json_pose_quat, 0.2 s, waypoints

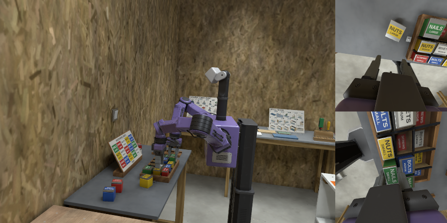R 335 -89 93, 3 -1 -100, 99 -13 3, 34. L 390 224 140, 0 0 -100, -15 -99 0, 56. Base. Camera 232 1721 682, 8 -98 -16, -99 -9 5
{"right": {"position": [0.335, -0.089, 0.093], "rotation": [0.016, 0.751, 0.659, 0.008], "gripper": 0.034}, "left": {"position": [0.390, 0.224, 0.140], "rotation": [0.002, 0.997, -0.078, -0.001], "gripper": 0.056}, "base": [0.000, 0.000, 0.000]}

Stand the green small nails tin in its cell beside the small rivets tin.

{"right": {"position": [0.334, -0.088, 0.074], "rotation": [0.019, 0.751, 0.660, 0.013], "gripper": 0.032}, "left": {"position": [0.389, 0.223, 0.141]}}
